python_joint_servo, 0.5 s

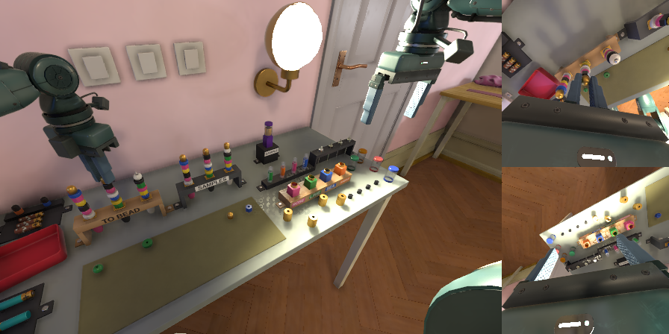R joints -23 126 27 82 -57 94 -171, 439 -445 1032, 0 0 -100, 0 100 0, 110. L joints 99 31 -89 75 96 -98 -168, 549 176 922, 1 -1 -100, -54 -84 0, 15. Torso joints 265. Base. Camera 112 -26 1209, 77 -24 -59, -30 -96 0
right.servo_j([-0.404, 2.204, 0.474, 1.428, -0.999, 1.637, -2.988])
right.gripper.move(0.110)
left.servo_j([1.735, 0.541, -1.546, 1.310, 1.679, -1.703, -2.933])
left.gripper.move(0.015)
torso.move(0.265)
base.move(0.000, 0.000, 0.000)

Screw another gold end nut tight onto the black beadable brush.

left.servo_j([1.731, 0.543, -1.547, 1.313, 1.678, -1.699, -2.927])
left.gripper.move(0.030)
